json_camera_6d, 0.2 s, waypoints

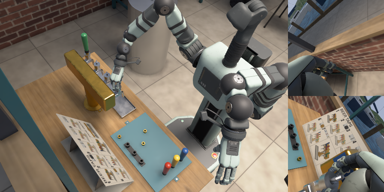R -136 -49 1237, -8 64 76, -34 70 -63, 26, tips 11 19 104, 21 58 106, 5 58 105, -8 35 49. L 224 211 722, -7 58 81, 8 -81 59, 81, tips 13 10 103, 18 -89 104, 3 -89 105, -11 -90 102. Base. Camera 1237, 7 -58 -81
{"right": {"position": [-0.136, -0.049, 1.237], "rotation": [0.937, 0.310, -0.160, -0.339, 0.700, -0.629], "gripper": 0.026, "thumb": [0.011, 0.019, 0.104], "index": [0.021, 0.058, 0.106], "middle": [0.005, 0.058, 0.105], "ring": [-0.008, 0.035, 0.049]}, "left": {"position": [0.224, 0.211, 0.722], "rotation": [-0.994, -0.107, -0.013, 0.079, -0.806, 0.587], "gripper": 0.081, "thumb": [0.013, 0.010, 0.103], "index": [0.018, -0.089, 0.104], "middle": [0.003, -0.089, 0.105], "ring": [-0.011, -0.090, 0.102]}, "base": [0.000, 0.000, 0.000]}

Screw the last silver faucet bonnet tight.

{"right": {"position": [-0.136, -0.049, 1.237], "rotation": [0.676, 0.624, -0.393, -0.727, 0.474, -0.497], "gripper": 0.011, "thumb": [0.017, 0.050, 0.092], "index": [0.018, 0.040, 0.100], "middle": [0.005, 0.044, 0.099], "ring": [-0.008, 0.035, 0.048]}, "left": {"position": [0.224, 0.211, 0.722], "rotation": [-0.994, -0.108, -0.013, 0.080, -0.806, 0.586], "gripper": 0.081, "thumb": [0.013, 0.010, 0.103], "index": [0.018, -0.089, 0.104], "middle": [0.003, -0.089, 0.105], "ring": [-0.011, -0.090, 0.102]}, "base": [0.000, 0.000, 0.000]}
